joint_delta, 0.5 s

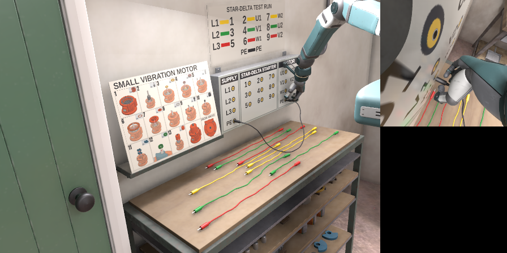R joints 33 66 69 23 69, 662 -351 1023, 40 41 -82, 1 -90 -44, 14, tips 17 27 106, 17 68 107, 6 44 71. Torso joints 870. Camera -183 1025 1472, 72 -61 -33, -66 -74 -9

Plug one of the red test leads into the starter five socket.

R549400686404439499t501500500i499499500m500500502
